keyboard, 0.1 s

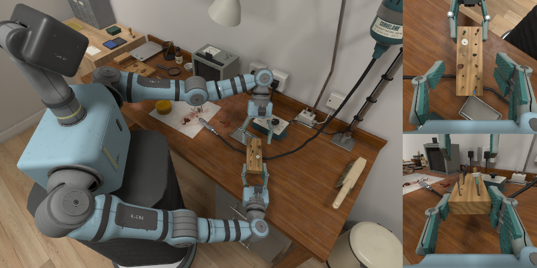R 165 754 443, 13 7 99, 99 0 -13, 58. L 176 684 532, -7 84 -53, -99 0 13, 82. Camera 846, -4 77 64, 100 5 0

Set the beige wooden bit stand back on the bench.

R> x10 L> f9 s4
